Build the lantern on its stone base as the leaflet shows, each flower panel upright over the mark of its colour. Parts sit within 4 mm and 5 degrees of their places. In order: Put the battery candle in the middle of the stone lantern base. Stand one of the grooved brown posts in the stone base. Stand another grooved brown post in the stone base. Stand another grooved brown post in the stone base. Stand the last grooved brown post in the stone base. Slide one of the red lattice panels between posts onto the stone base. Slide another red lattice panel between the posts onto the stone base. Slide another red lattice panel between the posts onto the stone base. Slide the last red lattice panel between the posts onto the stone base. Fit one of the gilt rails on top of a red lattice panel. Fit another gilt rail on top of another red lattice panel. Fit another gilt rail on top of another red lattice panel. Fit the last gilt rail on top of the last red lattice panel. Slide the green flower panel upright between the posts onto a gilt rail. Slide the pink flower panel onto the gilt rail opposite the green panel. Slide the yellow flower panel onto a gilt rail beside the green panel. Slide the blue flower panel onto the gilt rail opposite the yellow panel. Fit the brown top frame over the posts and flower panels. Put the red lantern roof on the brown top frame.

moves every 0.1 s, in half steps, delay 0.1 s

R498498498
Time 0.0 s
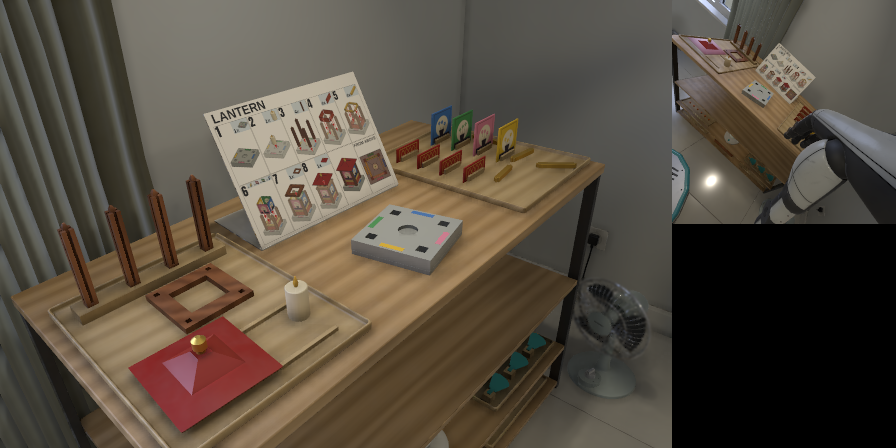C529 R666564452500600500418500557136t521485675i530648677m506649678r482650673l460647646e633492356

hold
Ri501500500m501500500r500485502l500497502
Ri503500500m502500500r501441491l502469509
Rm503500500r502416458l509424494
Ri503501500r503429424l511413454
Rr501467433l506445432
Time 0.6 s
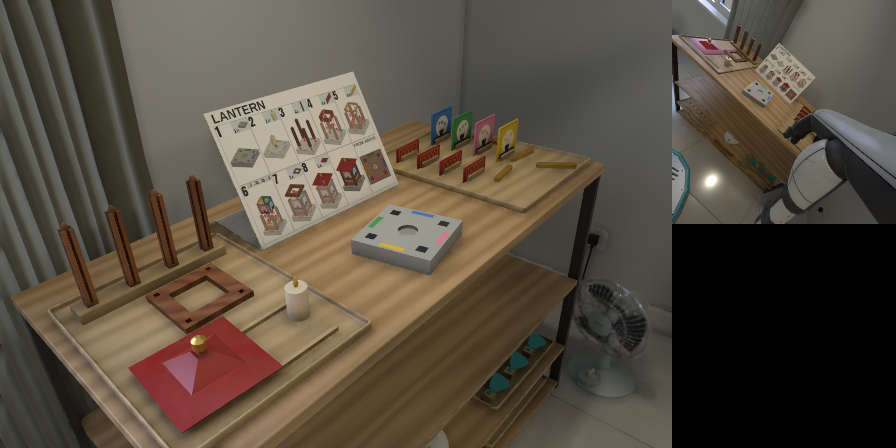C529 R666564452500600500418500557136t521485675i533648677m508649678r484574647l466589650e633492356

R498500500r501494465l502484452
Rr501500492l499503479
Ri500499500r501500498l501501494
R492500497t500506502i500494501m500494500l501501495
R480504496500498500500t500511502i500489501m500488500
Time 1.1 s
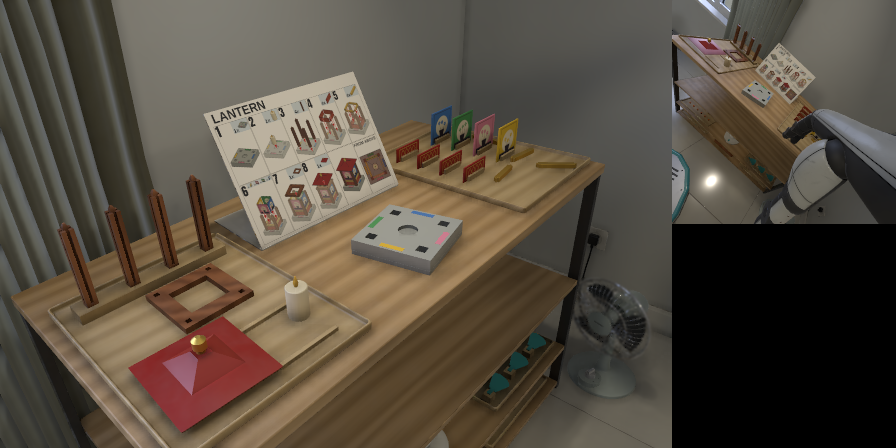C529 R666564452500600500418500557136t521484675i534645678m509649678r486557595l469555586e633492356

R461508496500496500500t500511501i500493499m500488500
R443510493500496500500t500511500i500496498m500488500
R427516491500494500500t500509499i500495498m500488500
R411518488500492500500t500511500i500489500m500488500
R400522487500492500500t500512500i500488500m500488500
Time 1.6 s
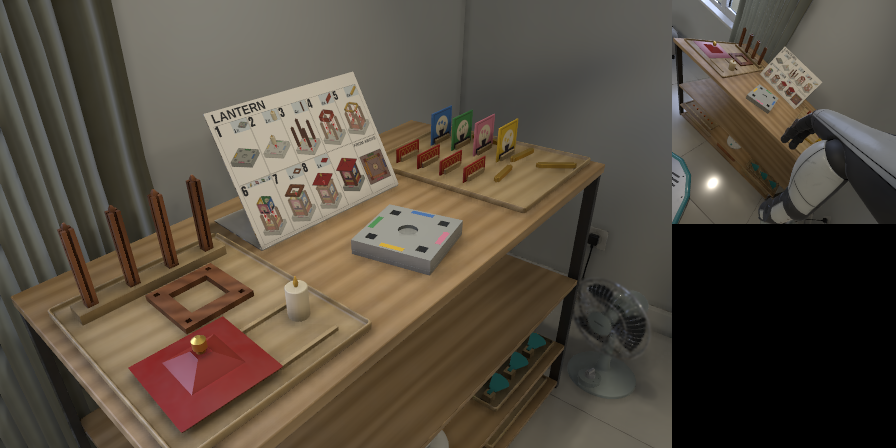C529 R652568450501600499416501554107t522502677i533632678m509629678r486557594l470555585e628491352

R394522486502492500500t500512500i500487500m500488500
R392524486502492502500t500511500i500488500m500488500
R392524486502492502500t500510500i500488500m500488500
R392524488500492502500t500510500i500489500m500495500
R392524488500492504500t500509500i500495500m500495500
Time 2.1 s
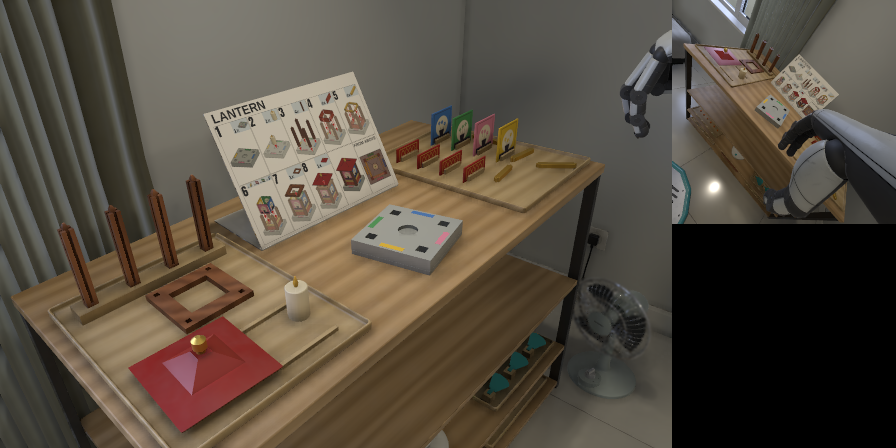C529 R624574447502600499412502547071t522519677i533612678m509610678r486557594l470555585e622491342

R392524486502490504500t500498500i500499500m500499500
R396524485502490504500t500506499i500496499m500493499r500501498l500500498
R394524488500492504500t500501500i500498500m500498500r500501500l501500500
R394524488502492504500t500506500i500497500m500497500r500500499l501500500
R394524488502492504500t501515498i499493499m500494498r500501497l501501497
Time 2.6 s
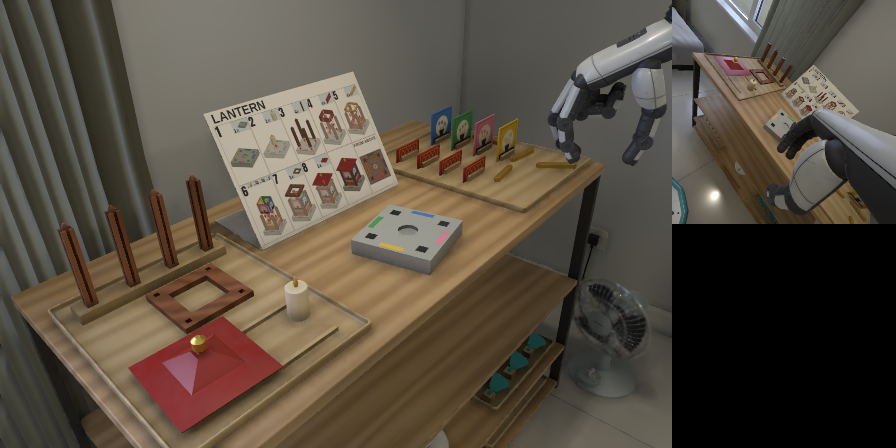C529 R591582444502600499408502539058t522526677i533606678m509605678r486557594l470555584e623491337

R396524487502492504500t500501500i500501500m500501500r500500501l500500501
R394524488502492504500i500502500r500500501l500500501
R394526488500492504500t499492501
R394526488500492504500
R394526488502492504500
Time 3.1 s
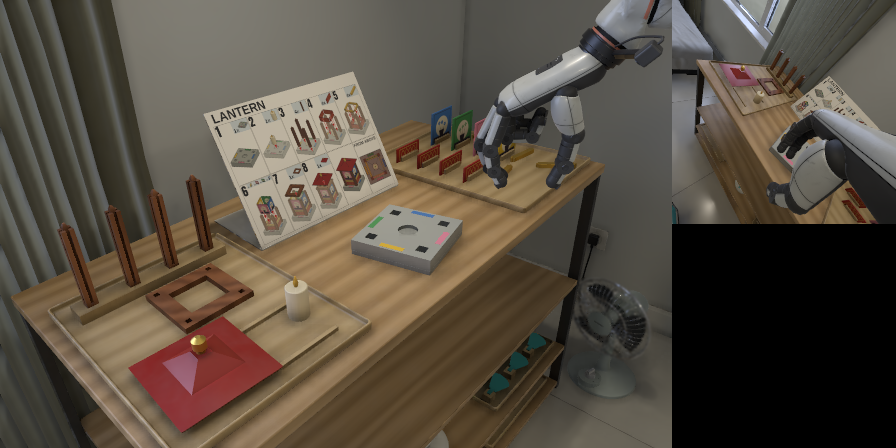C529 R563590441502600499405502531057t521527677i533606678m509606678r486557594l470556585e623491343

R394524488502492504500
R394526488502492504500
R392526488502492504500
R394526488500492504500
R394526488501492506500
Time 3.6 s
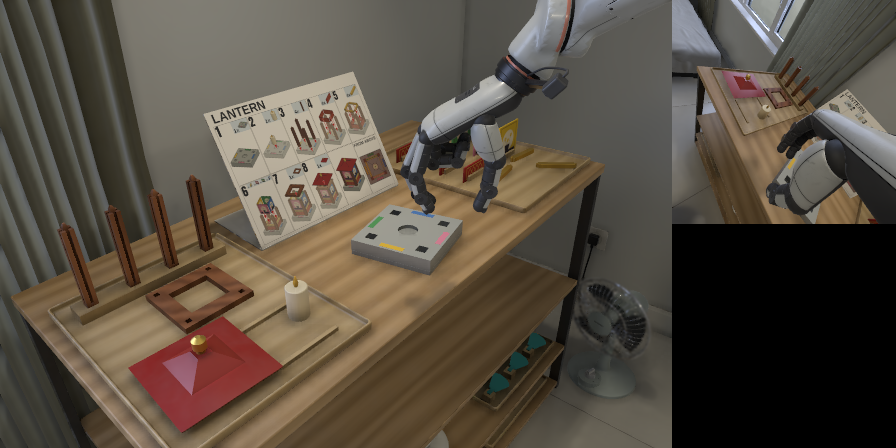C529 R537596438503600499403503524057t521527677i533606678m509606678r486557594l470556585e618491352

R397526489501492506500
R397526489502490504500
R394528488502492504500
R396528487500492504500
R394528488500492504500
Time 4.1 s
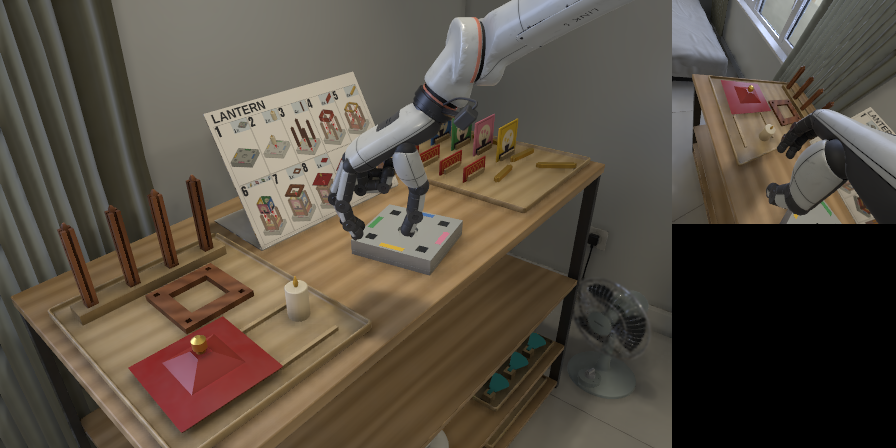C529 R508604435502600500401502516057t521527677i533606678m509606678r486557594l470556585e604495365

R397528489500492504500
R401528489503492506500
R413526490503494506500
R427524493500494504500
R445520495
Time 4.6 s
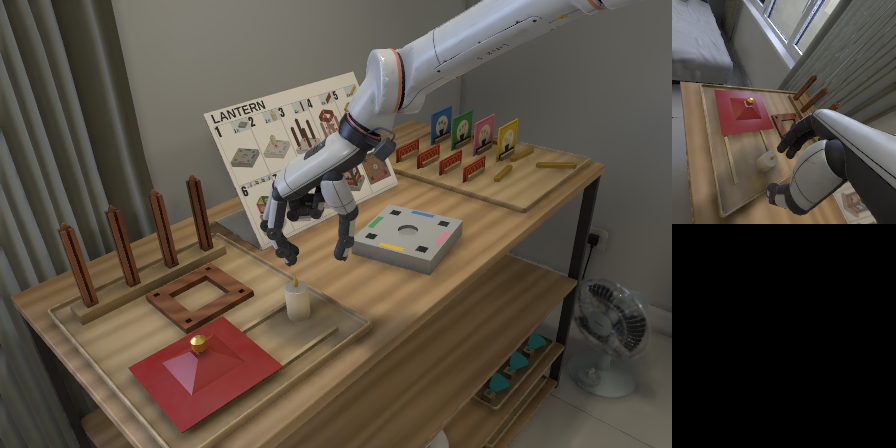C529 R480613433502600500400502508057t521527677i533606678m509606678r486557594l470556585e585506375

R462518498500498504500
R480510500
R492504501
hold
R502498500
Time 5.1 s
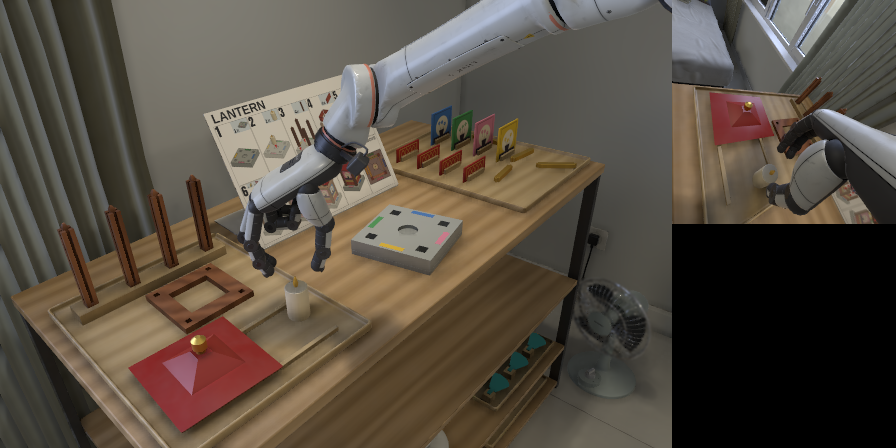C529 R474616432501600500400501507057t521527677i533606678m509606678r486557594l470556585e581509377

hold
hold
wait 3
R504496500
hold
hold
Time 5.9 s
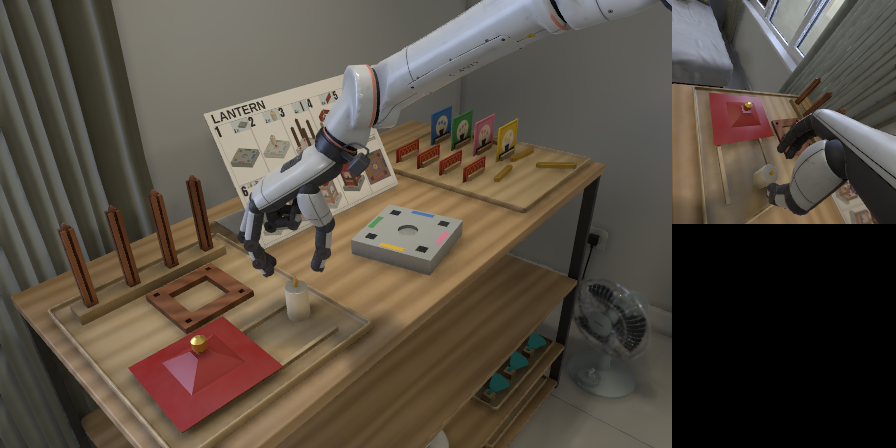C529 R474615432500600500400500508057t521527677i533606678m509606678r486557594l470556585e581508376

hold
R506516497500498500500
R508534497
R506548497
R502546500
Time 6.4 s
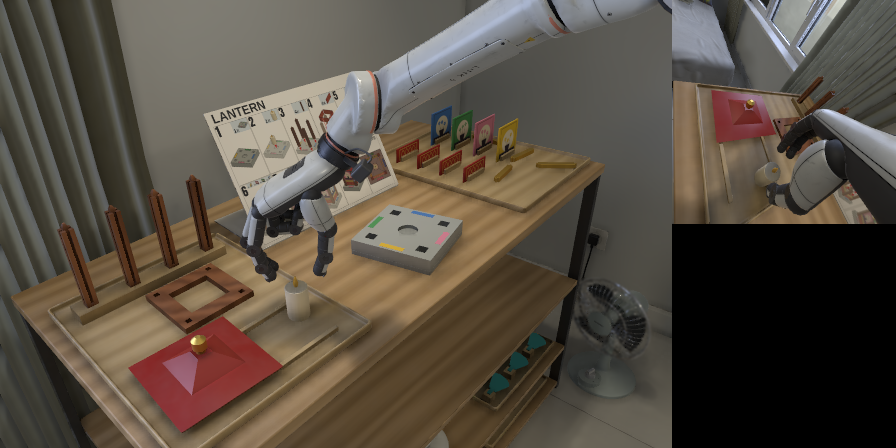C529 R475621432501600500400501507057t521527677i533606678m509606678r486557594l470556585e580510378

R502540498
R504528500
R504514500
hold
hold
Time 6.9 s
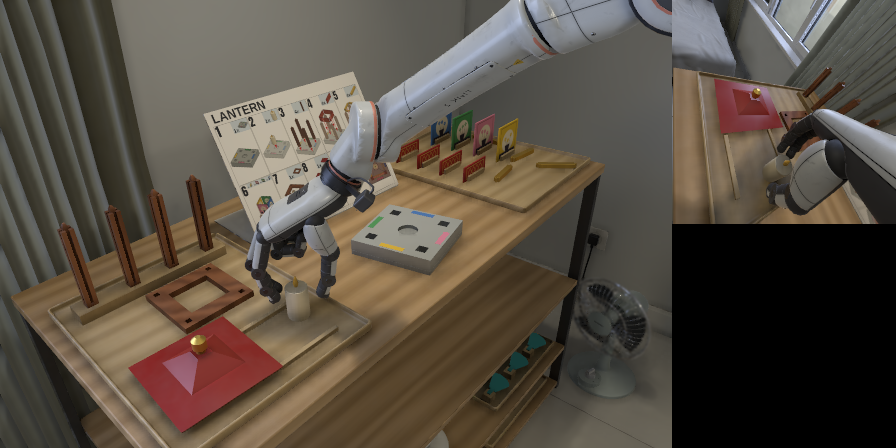C529 R475629432501600500400501507057t521527677i533606678m509606678r486557594l470556585e578512379

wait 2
Rt500506500i500496500m500495500
hold
Rt500506500
Rt500504500i500496500m500495500
Rt500504500
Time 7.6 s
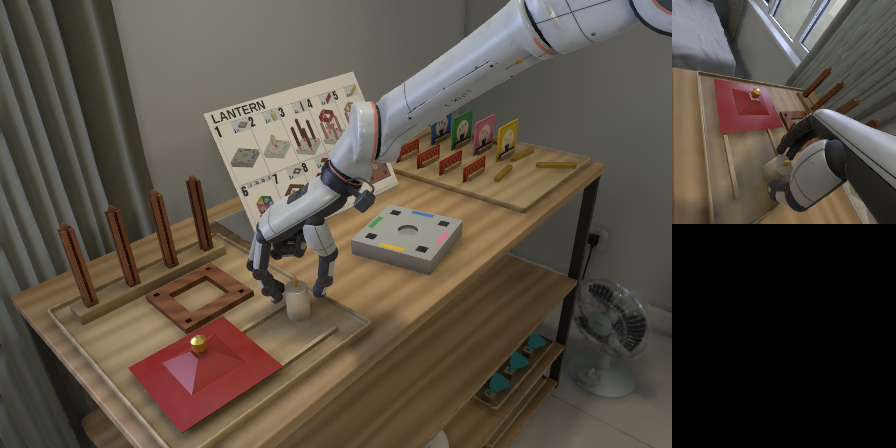C529 R475629432500600500400500507047t521533677i533602678m509601678r486557594l470556585e578512379

Ri500497500m500495500
Rt500504500i500497500m500495500
Rt500504500i500497500m500495500
Rt500504500i500497500m500495500
Rt500504500i500497500m500495500
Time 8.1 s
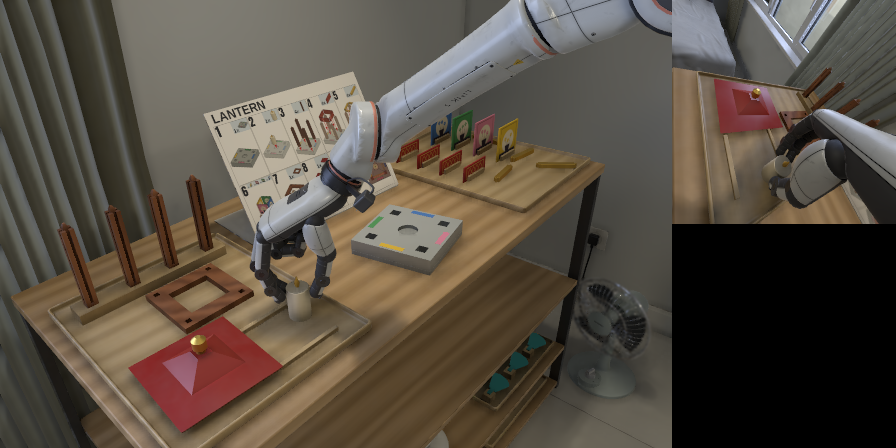C529 R475629432500600500400500507035t522539677i533596678m508593678r486557594l470556585e578512379

Rt500499500i500497501m501500500
Ri500497501
Ri500496500
Rt500502500i500498500m500499500
Rt500508499i500497499m499496499r500500499l500500499
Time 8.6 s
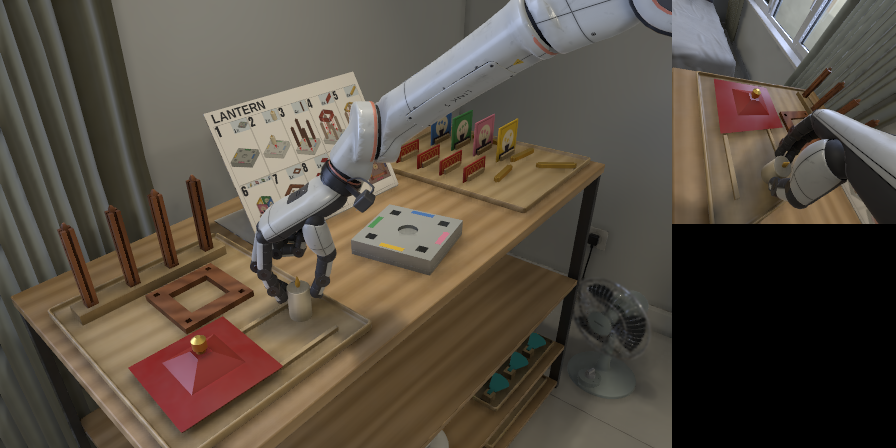C529 R475629432500600500400500507034t522537677i533593679m509593678r486557594l470556585e578512379

Rt501513497i500495498m499494498r500500496l501500496
R502492500
R504482502t501512497i499494498m500494498r500500496l501501496
R513472513i499493499r500500496l501501496
R529472527r500500496
R544474544r500501496l500501497
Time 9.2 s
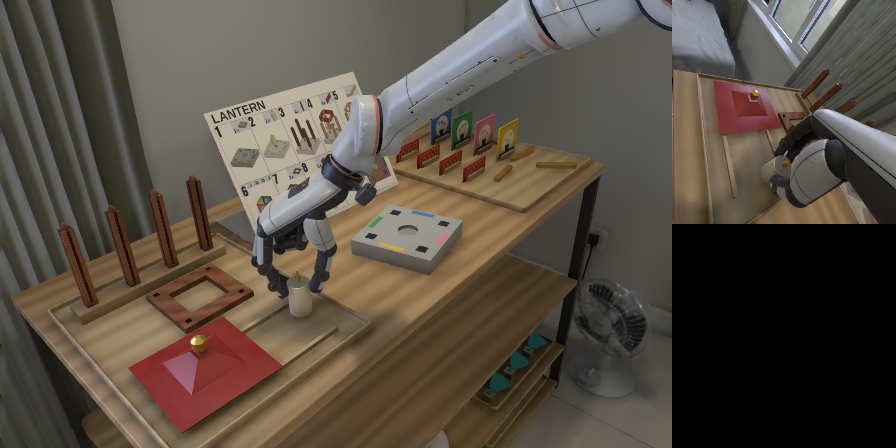C529 R476626433500600500400500507031t522540676i534592678m509592678r486557588l470557579e579511379

R560474559500498500500r500501496l500501497
R569476570t501512497r500501496l500501497
R573478576t501514497i499492498m500493498r499501496l500501497
R578480579t501516496l500501497
R578482579500498500500i498491497r499502498l500501498
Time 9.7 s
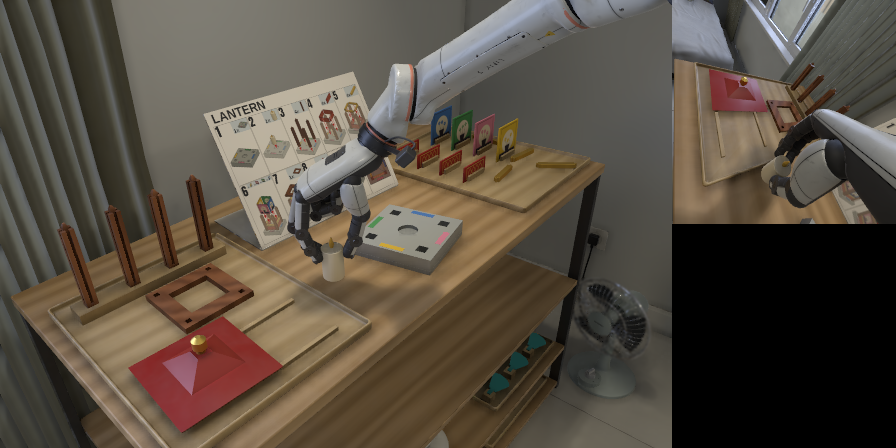C529 R494619451500600500400500506030t522540677i534592678m509592678r486558582l469558574e589509385

R578486581
R578490581r500502499
R578492579
R575494575500498498500
R569496570
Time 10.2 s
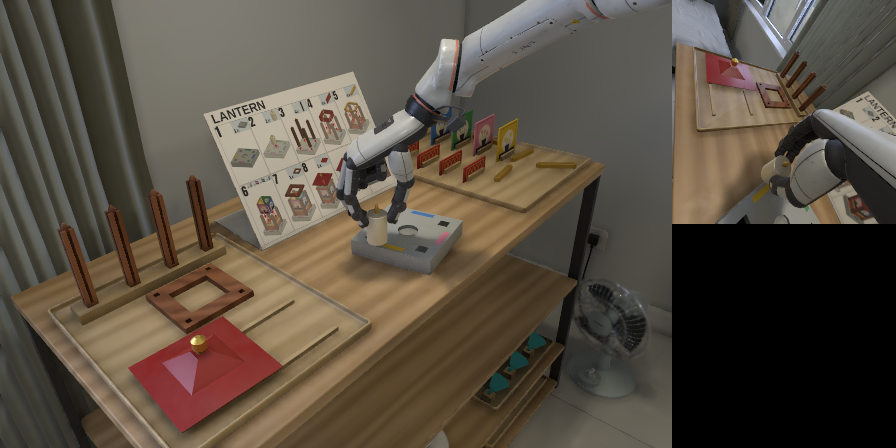C529 R515616473499600500400499504030t521540676i534592678m509591678r486560580l469559572e596512395

R558502559
R544506542
R531510529
R515510515500500500500
R507504505t501511498i499494499m500495498r499501499
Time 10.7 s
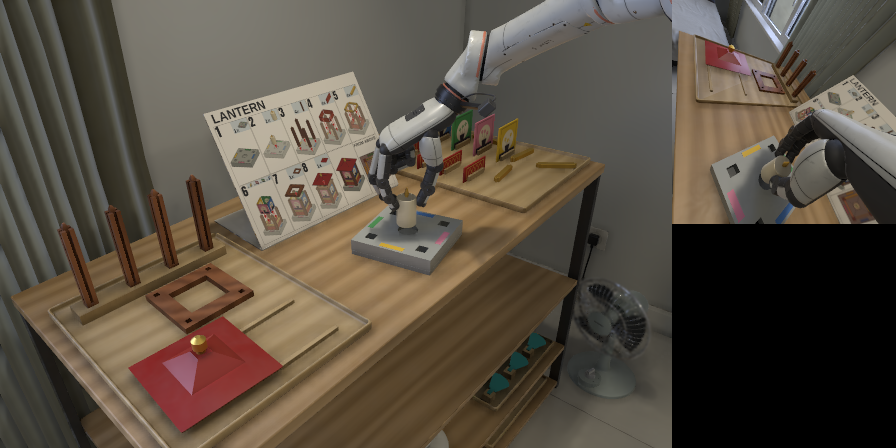C529 R528618486500600500400500504030t521540676i533592678m509591678r486560580l469559572e598517401

hold
hold
hold
hold
hold
hold
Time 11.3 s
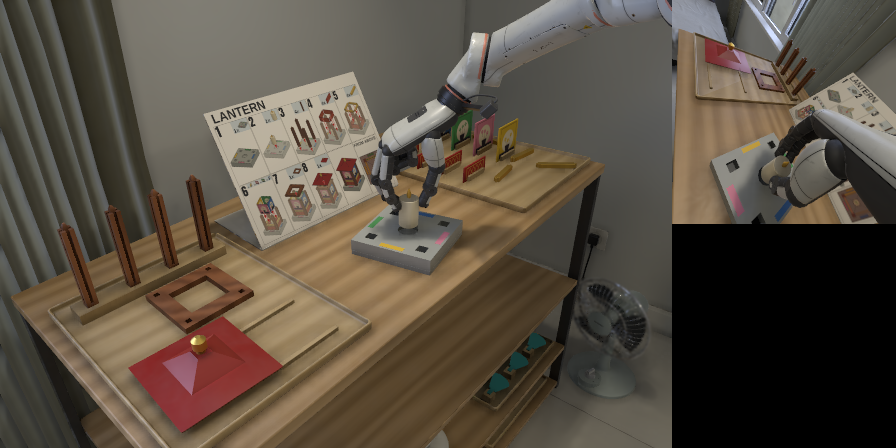C529 R528618486500600500400500504031t521539677i534592678m509591678r485561580l469559572e599517401

hold
R500498496
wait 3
R500498500
R498502500500500498500
R498506500
R498508500498500498500
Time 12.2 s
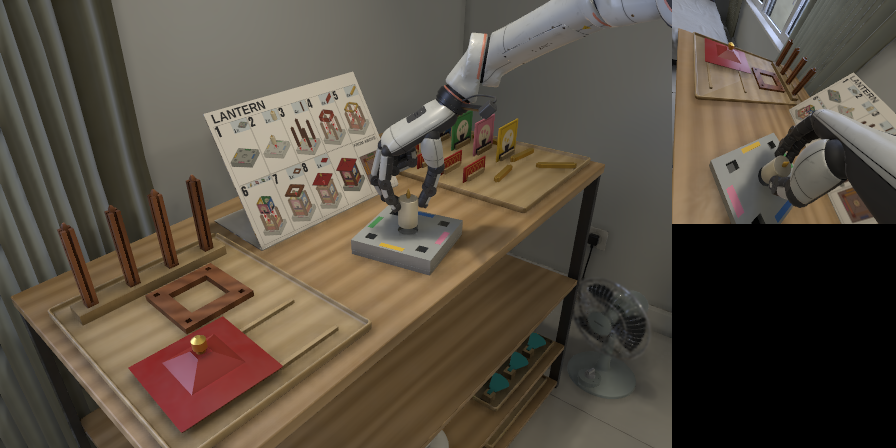C529 R528618487500600500400500504031t521539677i534592678m509591678r485561580l469559572e598517402

R500508500
R500508498
R502506498
R502508498
R502508498
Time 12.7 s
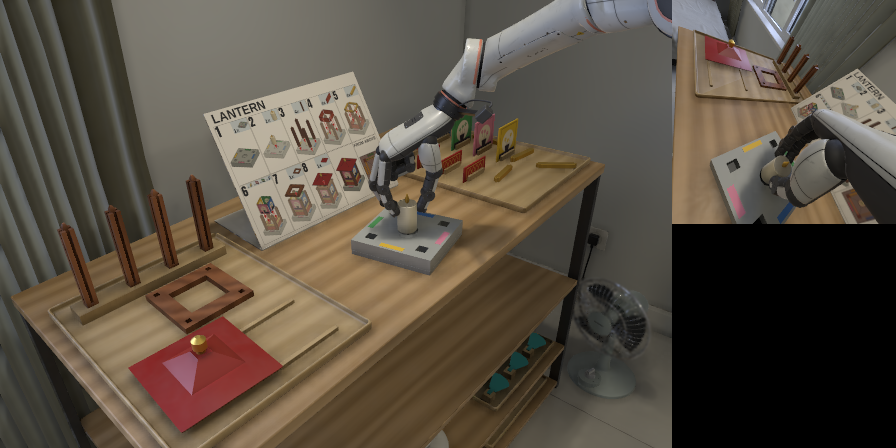C529 R528621487501600499400501504031t521539677i534592678m509591678r485561580l469559572e597519403

R500508498
R500508498
R500508498
R502504498
R500498498t501514497i499493498
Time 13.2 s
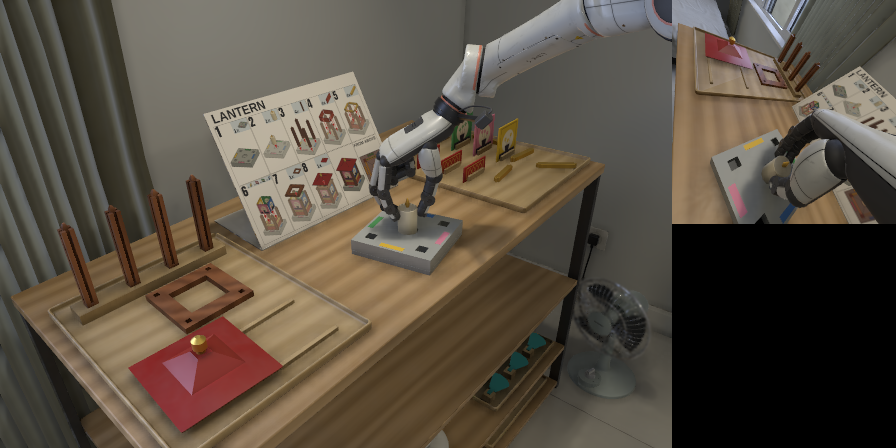C529 R528624487501600499400501504031t522539677i533592678m509591678r485561580l469559572e597519404

hold
hold
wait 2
R502498498
Rt501507498i499497499m500498499
Rt500499500i500499500m500499500
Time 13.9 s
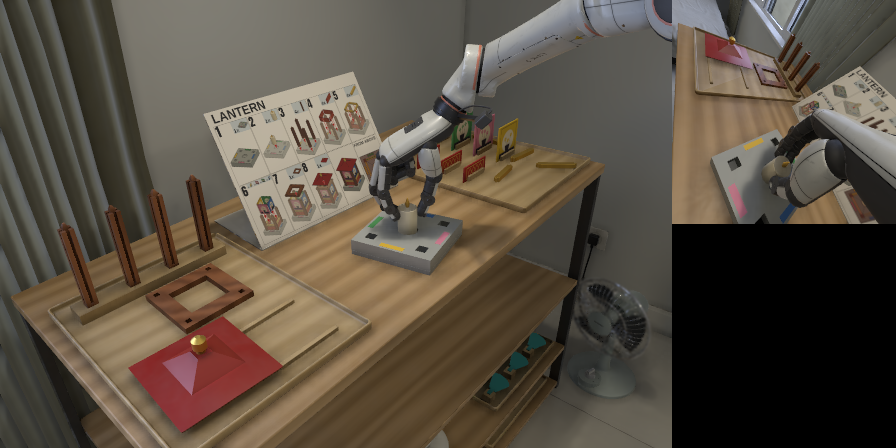C529 R528624487501600499400501504031t522539677i534592678m509591678r485561580l469559572e597519404

Ri500501500m500501500
Rt500499500i500502500m500502500
Rt500499500i500503500m500503500
Rt500498500i500503500m500503500
Rt500492500i500508500m500508500r500500504l501498504
Rt500493500m500508500r500499506l500498504
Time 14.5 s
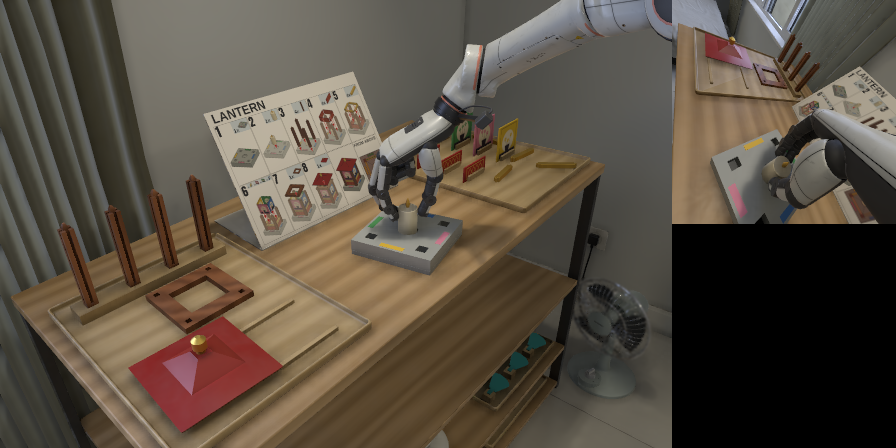C529 R528624487501600499400501504038t521536677i534595678m509595678r485561580l469559572e597519404

Rt500496500r501495507l501497508
Rr500498508l501498506
Rr500501505l501500505
Rr500501505l501500502
R500492498l500500503
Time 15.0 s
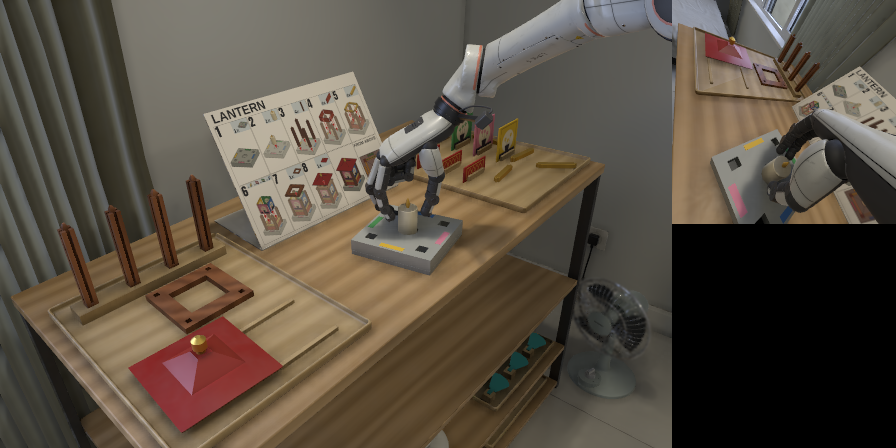C529 R528624487501600499400501504050t521530677i534602678m509602678r486559590l469556582e597519404

R500482498
R502468498r500499502l500500502
R504454496
R509442491
R518434482
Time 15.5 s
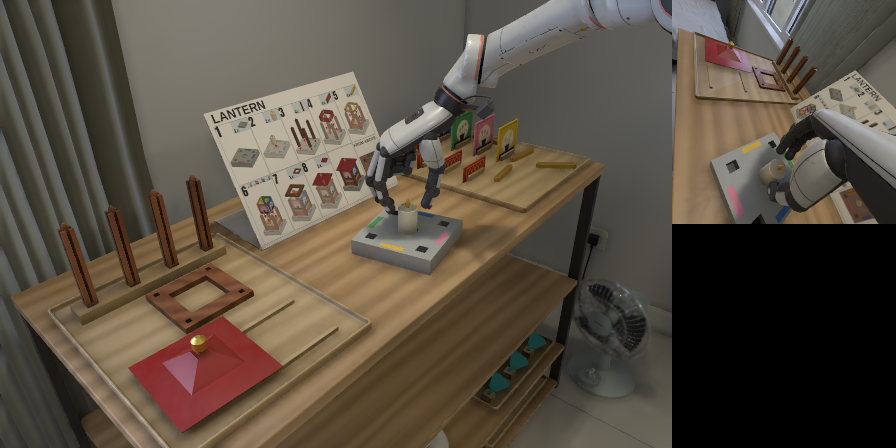C529 R528616486501600499400501504050t521531677i534602678m509602678r486557594l469556584e599516400

R526438476
R526444474
R522458476
R518472482
R513484489
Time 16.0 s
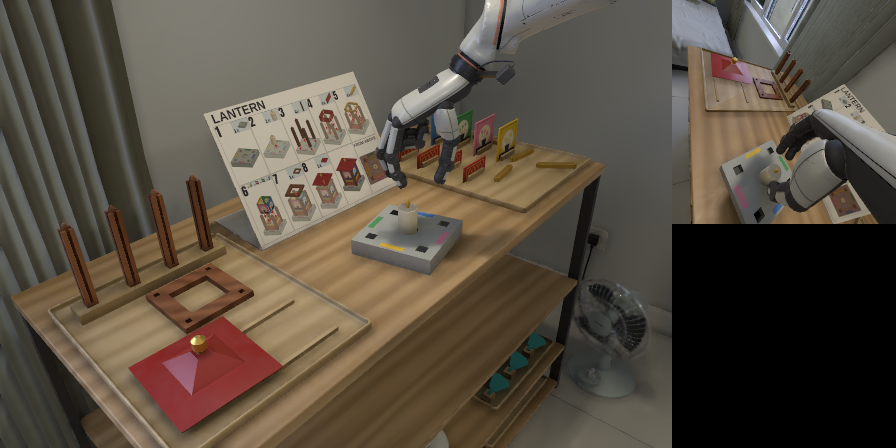C529 R534602480501600499400501504050t521531677i534602678m509602678r486557594l469556584e603508392

hold
hold
R500498498
hold
Rt500499500i500503500m500499500
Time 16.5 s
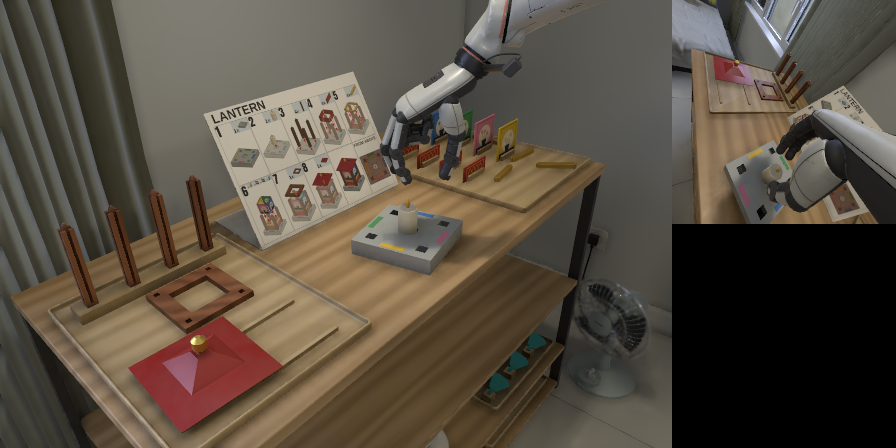C529 R535601480501600499400501504050t521531677i534602678m509602678r486557594l469556584e603508392

Rt500489502i498514503m499488495
Rt500473502i495525502m498465467
Rt500463500i492534500m499464445
Rt501470498i491528497m501477444
Rt500479496i493520495m502493466
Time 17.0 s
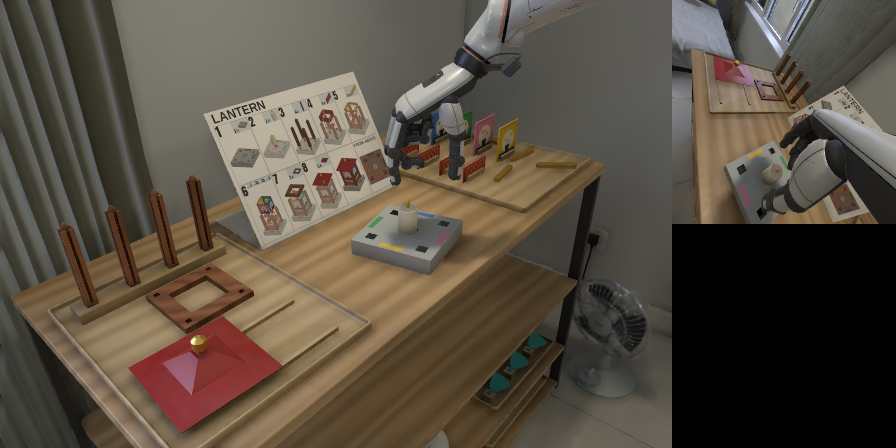C529 R535601480501600499400501504071t521506679i529628681m507568645r486557594l469556584e603508392

Rm501497486
Rm500499491
hold
hold
B503501500
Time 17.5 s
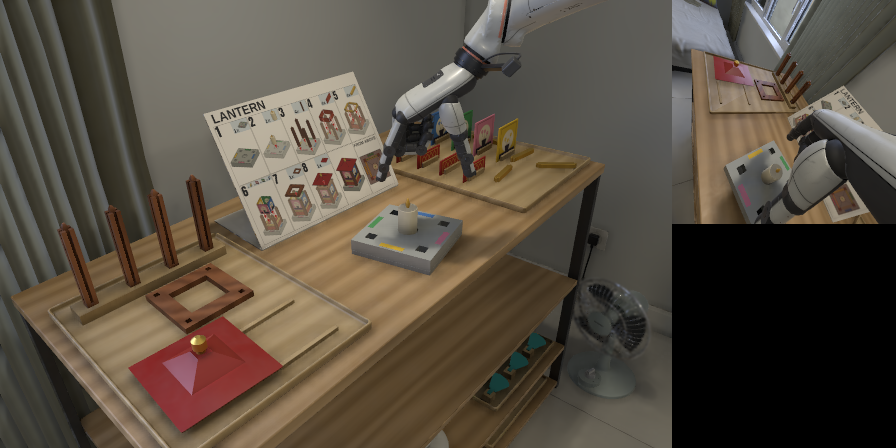C529 R535601480501600499400501504099t521485675i522648676m509562606r486557594l469556584e603508392

B512504500
B524508500
B536512500
B546516501
B553518501
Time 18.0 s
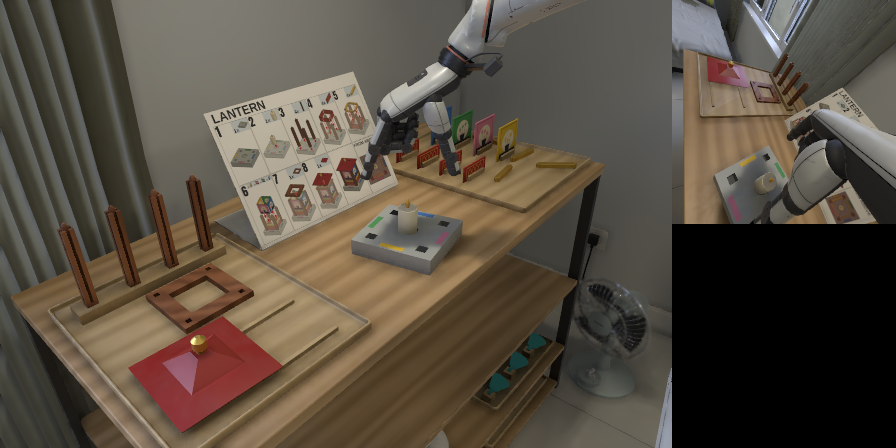C529 R526600482501600499400501504099t521485675i522648676m509562605r486557594l469556584e594508395

B557519501
B558520501
R502498498 B557520500
B553518500
B545515501
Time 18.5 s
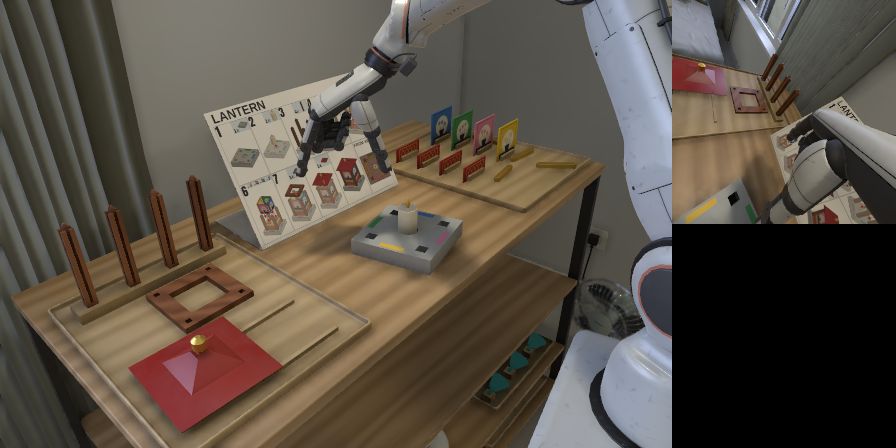C529 R493601491501600499400501503099t521485675i522648676m509562605r486557594l469556584e562508403

B536512501
B524508500
B512504500
hold
hold
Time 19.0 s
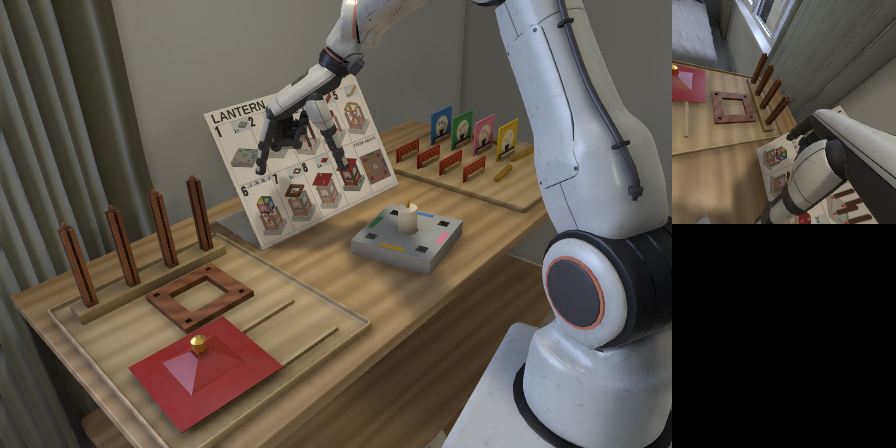C529 R476601496502600499400502503099t521485675i522648676m509562605r486557594l469556584e545507408

hold
hold
R500498498
hold
hold
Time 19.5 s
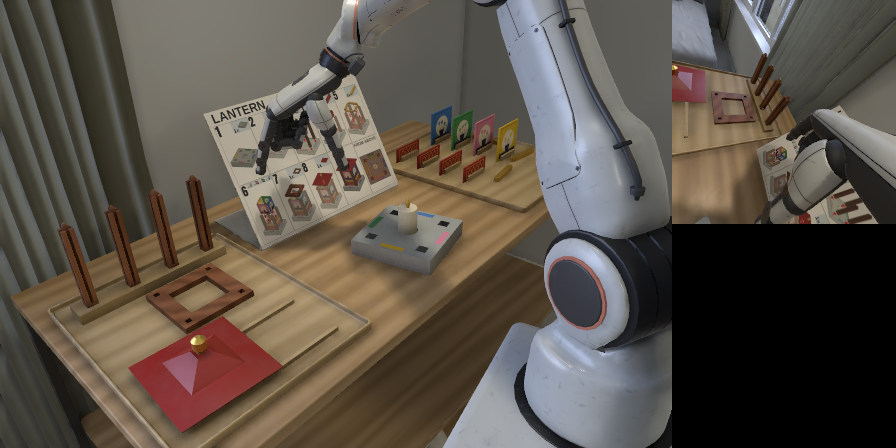C529 R476600496501600499400501503099t521485675i522648676m509562605r486557594l469556584e545507408

R492496497500504500500t500507501i499490502
R481492494500510500500t500513501i499484502
R467486489502514500500t500515501i500483501
R454480484502520502500t500512500i500487500
R442476481502526502500t500512500i500488500
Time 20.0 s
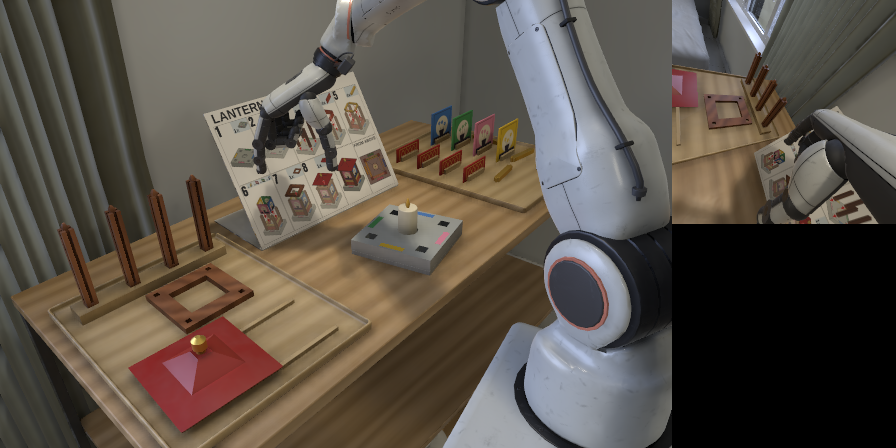C529 R471599494501600499401501512076t521499677i521630678m509562605r486557594l469556584e544506405

R430474478502532502500t500513500i500487500
R422470477502536502500t500513500i500487500
R422472477502536500500t500511500i500488500
R417472475504536502500t500510500i500488500
R417472475504536502500t500510500i500488500
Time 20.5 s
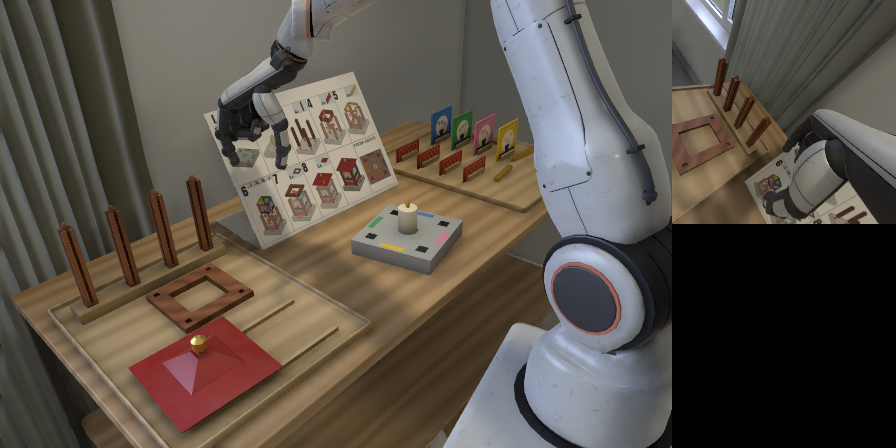C529 R453593490501600498408501539050t521516677i521613678m509562605r486557594l469556584e540504399

R420474477504534502500t500510500i500488500
R424480479504532502500t500510500i500490500
R434486480504530502500t500510500i500495500
R446490485504524502500t500510500i500496500
R463500489502516502500t500502499i500495499r500500499
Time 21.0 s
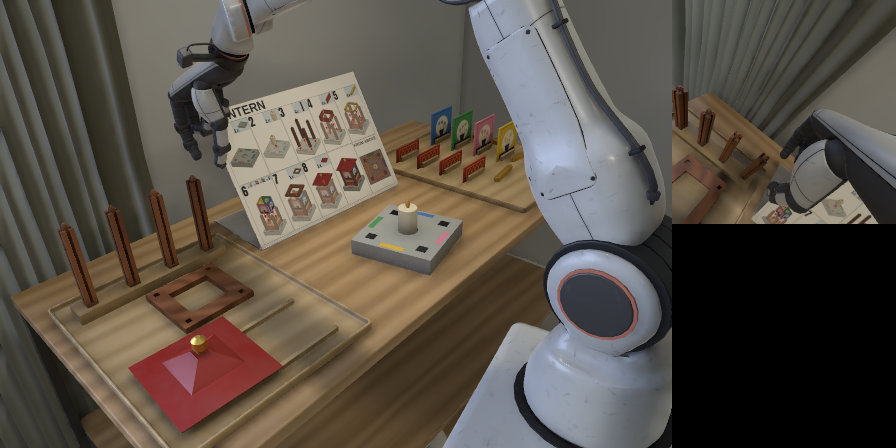C529 R432587485500600500425500566027t521531677i522597678m509562605r486557594l469556584e531505394

R477508492502510500500t500501500i500498500r499500500
R489504495r499500500
Rt500507499i500495499m500500499r500500499l501500499
R502498500t500501500i499500500m500500501r501500500l501500500
Rt500503500i500497500m500501500
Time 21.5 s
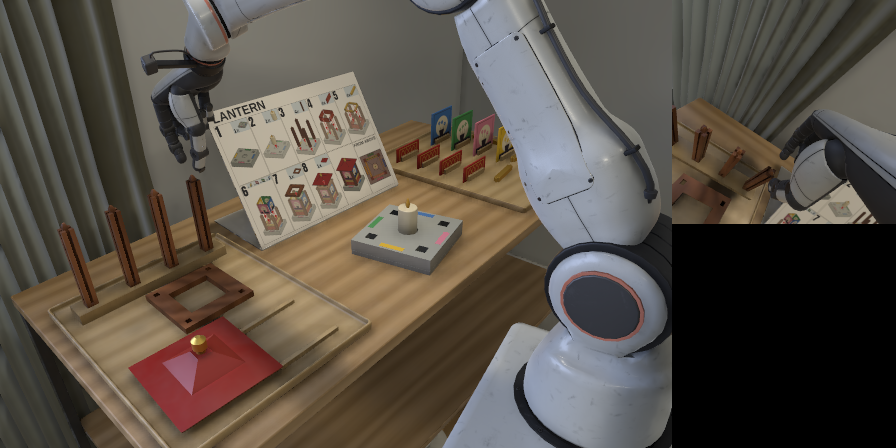C529 R425588483500600501431499573021t521536676i522595678m509562605r485557594l469556584e528506393

Rt500506499i500494499m500500497r500501497l500500498
Rt500501500i500501500m500501500r499500500l500500501
Rm500500501r500500501l500500501
hold
hold
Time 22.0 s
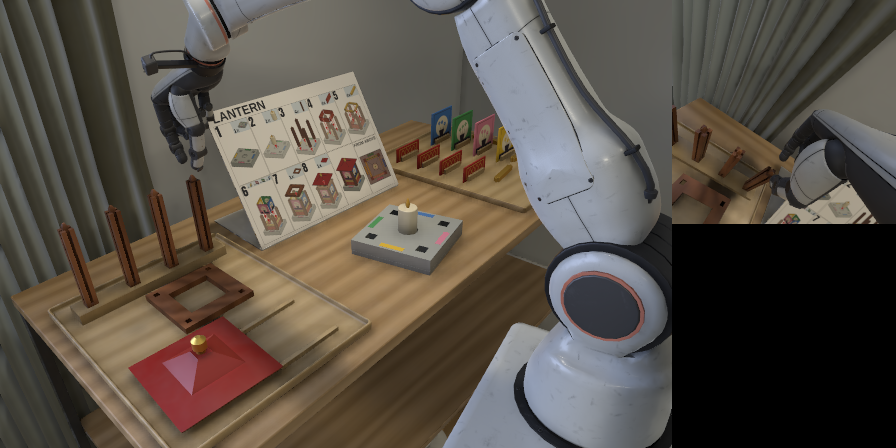C529 R425588483500600501431499572016t521540676i522593678m509562605r486557593l470556584e528506393

hold
R504498500
hold
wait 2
R502512500500502500500
R504526498
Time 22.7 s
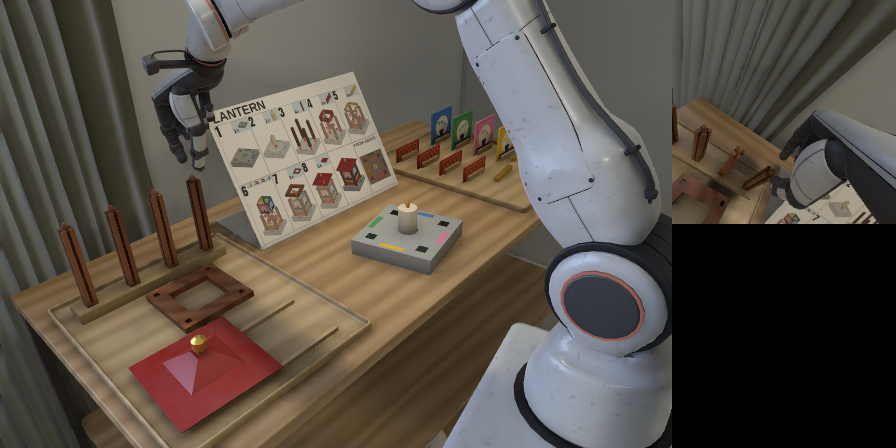C529 R426588483499600501431499573018t521539676i522594678m509562605r486557594l470556585e528506393

R502538498
R502540498
R502542500
R502536500
R502530500
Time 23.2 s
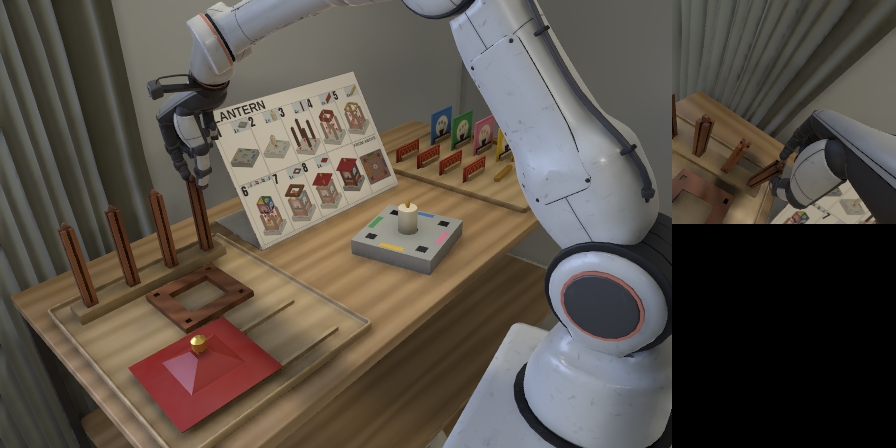C529 R426598483500600501432499573018t521539676i522595678m509562605r486557594l470556585e526507395

R502520498
R502508498
hold
hold
hold
hold
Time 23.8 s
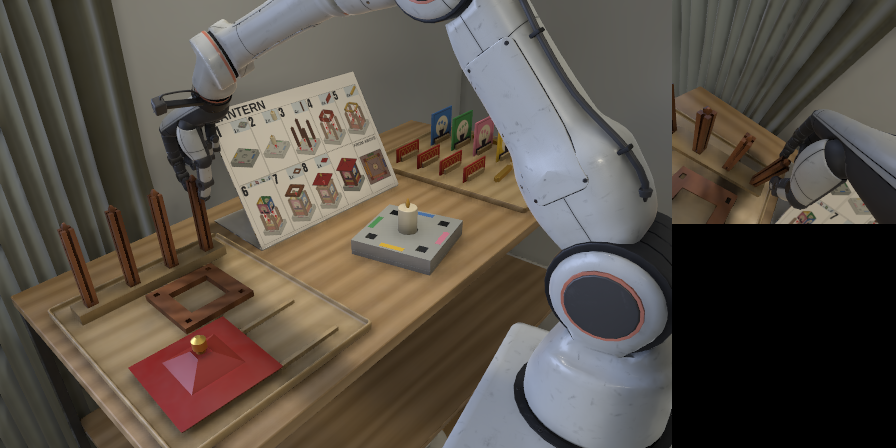C529 R426603483500600501432499573018t521539676i522595678m509562605r486557594l470556585e525508395

Rt500504500i499496500
hold
Ri500495500
Rt500503500i501495500
Ri501495500
Rt500503500i500495500
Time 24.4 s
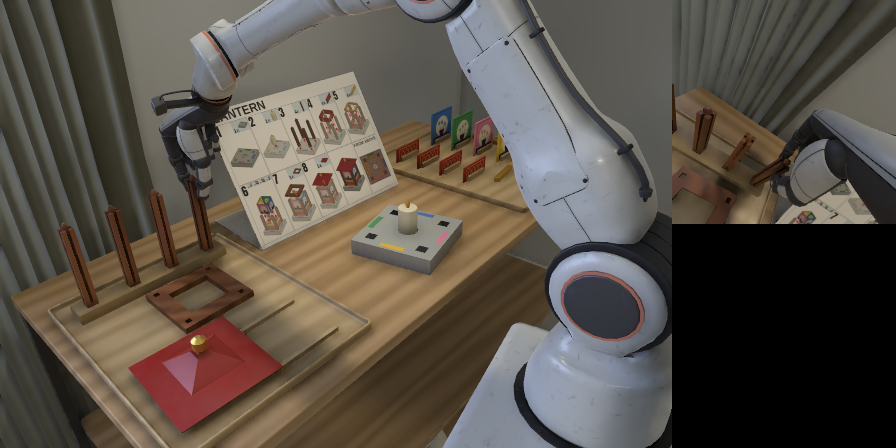C529 R426603483500600501432499573010t521543676i522589678m509562605r486557594l470556585e525508395

Rt500503500i500495500
Rt500503500i500495500
Rt500503500i500497500
Rt500507498i501492497m500500499r500500498l501500499
Rt501516495i503483494m500500495r500500496l501500496
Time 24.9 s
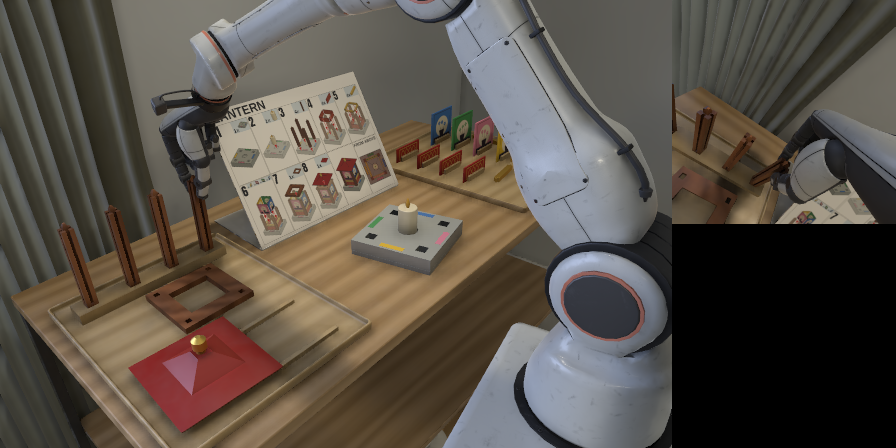C529 R426603483500600501432499573005t521546676i522583678m509562605r486557594l470556585e525508395

R502500500t502524492i504476491r500500496
R502492500i504478491m500500495r500500496l501501496
R502478500t503524492i504477491m500500496r500500496l501501496
R502466500m500500496r500500496
R504460498m500500496r499501496l500501497
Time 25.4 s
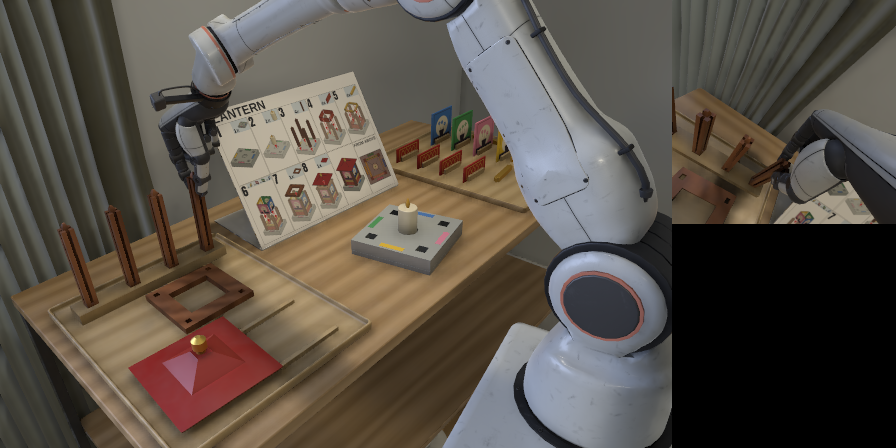C529 R426600483499600501432499573004t521547676i523581678m509562598r486557587l470557578e526507395

R514462495m500500496r499501496l500501497
R531472489m500500496r499501496l500501497
R553482483500498500500m500500496r500501496l500501497
R570486477m500500496l500501497
R586486476500496500500
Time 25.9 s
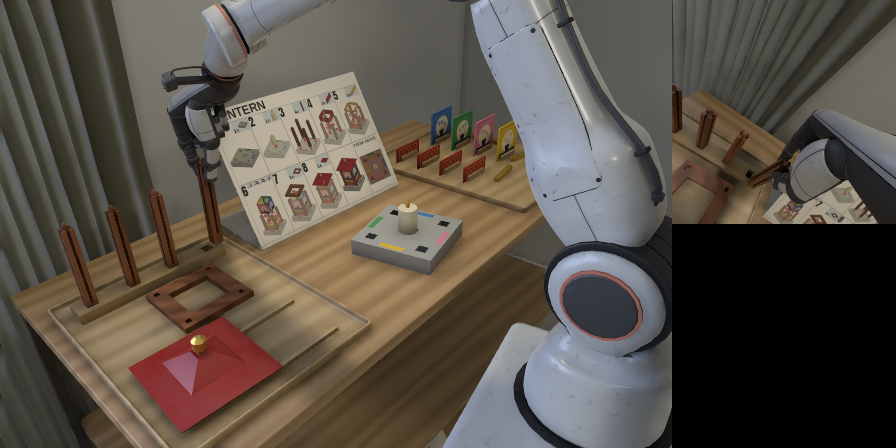C529 R436593480499600502431498572004t521547676i523581678m509563592r486558581l469559574e535501389

R598488471m500501497r500502498
R604490470498496498500
R606492472498496498500
R608492474498496498500
R610492476498496498500
